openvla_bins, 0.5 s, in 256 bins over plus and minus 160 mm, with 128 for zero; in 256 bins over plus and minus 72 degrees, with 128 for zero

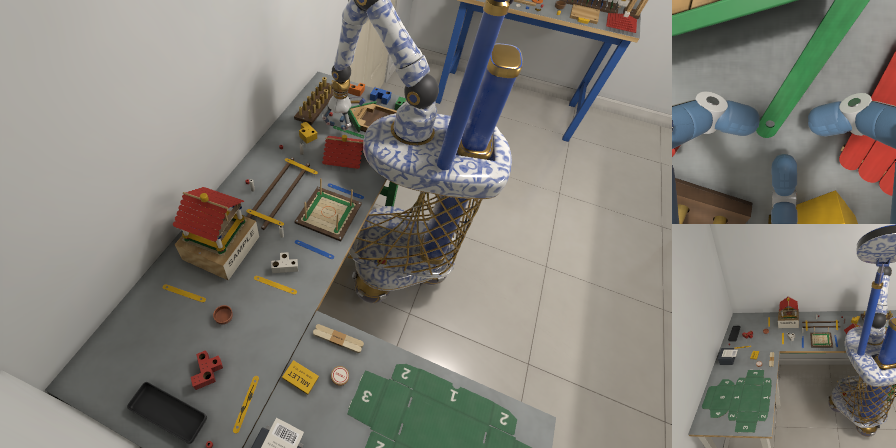R 13 -416 1760, -3 60 80, -43 71 -56, 35, tips 0 -26 133, 22 13 133, -22 13 133. Base. Camera 1183, 3 -60 -80

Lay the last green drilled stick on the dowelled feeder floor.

124 139 143 128 128 128 64 128 128 128 128 128 128 128 128 128 128 128 128
